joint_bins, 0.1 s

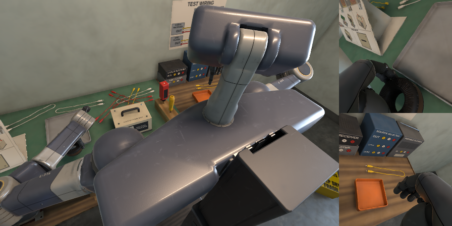R joints 79 103 -64 123 77 -105 87, 385 -342 305, 0 -1 -100, 67 -74 1, 79, tips 15 0 125, 21 94 126, 4 94 126, -13 94 121, -27 93 108. L joints 71 77 -104 109 37 -91 105, 437 383 77, 0 0 -100, -46 -89 0, 72, tips 15 -2 125, 24 -88 126, 6 -89 125, -10 -41 57, -21 -40 52. Torso joints 528. Base. Camera -118 230 789, 57 -38 -73, -48 -87 8

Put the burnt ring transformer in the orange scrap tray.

128 128 128 128 128 128 128 209 128 128 128 128 128 128 128 128 128 128 128 128 128 128 128 127 135 138 132 137 123 123 152 128 128 128 128 128 128 128 128 128 128 128 128 128 128 128 129 128 128 128
